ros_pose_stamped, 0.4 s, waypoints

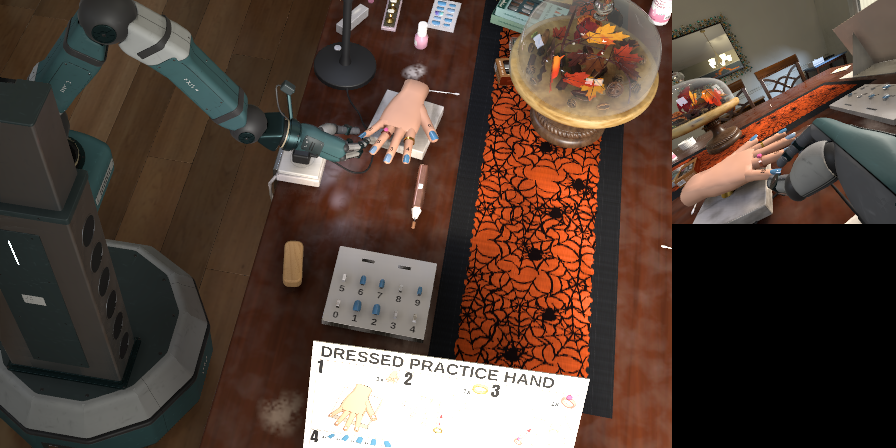R 204 -609 71, 70 -58 -42, -65 -76 -3, 7, tips 15 31 125, 15 63 126, 6 44 73. Base. Camera -1110 -747 1615, 58 8 -81, 17 -99 2
pose: {position: {x: 0.2043, y: -0.6090, z: 0.0706}, orientation: {x: 0.785, y: -0.302, z: 0.511, w: 0.176}}
gripper: {position: 0.0067}
thumb: {thumb_x: 0.0151, thumb_y: 0.0315, thumb_z: 0.1245}
index: {index_x: 0.0151, index_y: 0.0625, index_z: 0.1260}
middle: {middle_x: 0.0063, middle_y: 0.0439, middle_z: 0.0728}
base: {forward: 0.0000, left: 0.0000, turn_left: 0.000}

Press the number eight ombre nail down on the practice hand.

pose: {position: {x: 0.2051, y: -0.6099, z: 0.0769}, orientation: {x: 0.785, y: -0.302, z: 0.511, w: 0.176}}
gripper: {position: 0.0072}
thumb: {thumb_x: 0.0153, thumb_y: 0.0315, thumb_z: 0.1245}
index: {index_x: 0.0153, index_y: 0.0624, index_z: 0.1249}
middle: {middle_x: 0.0063, middle_y: 0.0439, middle_z: 0.0741}
